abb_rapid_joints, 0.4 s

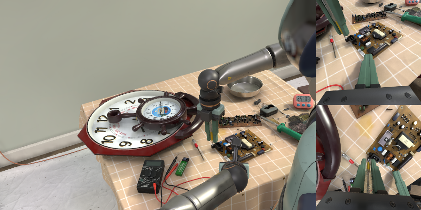R joints 91 74 -102 108 -93 79 135, 391 -366 568, 0 0 -100, -99 17 0, 12. L joints 73 -14 -113 87 18 -33 -110, 299 -301 537, 21 -80 -56, -97 -25 0, 0. Torso joints 26. Camera 115 408 1247, 44 -72 -53, -89 -44 -14
T_ROB_R: MoveAbsJ [91.0,73.9,-102.3,108.4,-93.2,79.2,134.5], vmax, fine, tool0;
T_ROB_R: g_MoveTo 12.4;
T_ROB_L: MoveAbsJ [72.9,-14.3,-113.2,87.4,18.4,-32.5,-109.8], vmax, fine, tool0;
T_ROB_L: g_MoveTo 0.0;
Set_torso [26.0];

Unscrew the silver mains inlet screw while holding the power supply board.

T_ROB_R: MoveAbsJ [90.3,74.2,-102.2,109.1,-93.8,79.0,141.2], vmax, fine, tool0;
T_ROB_R: g_MoveTo 0.0;
T_ROB_L: MoveAbsJ [73.0,-14.6,-113.9,86.7,19.4,-32.4,-110.0], vmax, fine, tool0;
